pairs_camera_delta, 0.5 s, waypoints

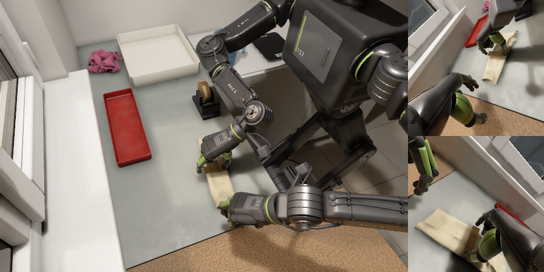R 24 97 846, -12 66 74, -96 12 -26, 43, tips 15 7 125, 15 85 125, 6 44 74, -10 40 66, -21 39 59. L 100 209 713, -1 64 77, 90 34 -27, 62, tips 15 -8 124, 24 -85 126, 6 -85 125, -10 -40 66, -21 -39 59. Base. Camera 743, 1 -64 -77

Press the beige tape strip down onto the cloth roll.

R: position x=-6 y=+1 z=-1 rotation rx=+0.1 ry=+0.8 rz=-0.5 grip=-1 thumb thumb_x=+0 thumb_y=+1 thumb_z=+0 index index_x=+0 index_y=+0 index_z=+0 middle middle_x=+0 middle_y=-1 middle_z=-1 ring ring_x=+0 ring_y=+0 ring_z=+0 little little_x=+0 little_y=+0 little_z=+0 | L: position x=+0 y=+0 z=+0 grip=+1 thumb thumb_x=+0 thumb_y=+0 thumb_z=+0 index index_x=+0 index_y=+0 index_z=+0 middle middle_x=+0 middle_y=+0 middle_z=+0 ring ring_x=+0 ring_y=+0 ring_z=+0 little little_x=+0 little_y=+0 little_z=+0 | base forward=+0 left=+0 turn_left=+0.0
